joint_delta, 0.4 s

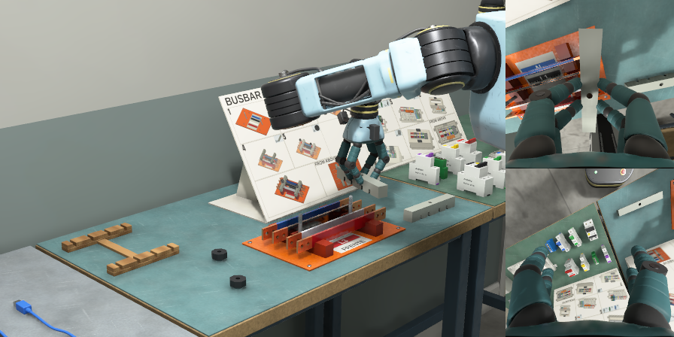R joints 95 39 -82 87 94 -101 -41, 519 -179 1139, 0 0 -100, 0 100 0, 112, tips 19 -66 131, 19 66 131, -19 66 131, -19 -66 131. L joints 60 51 -72 113 -110 91 -24, 427 188 961, 1 -1 -100, 13 -99 1, 17, tips 19 16 129, 19 -17 130, -19 -17 130, -19 16 130. Torso joints 785. Base. Camera -1103 994 1511, 90 -32 -30, -34 -94 0

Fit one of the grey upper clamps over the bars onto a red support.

R500499500499499500499500 L470576520547503487636485t500471483i500543467m500543468r500458467 B500500500
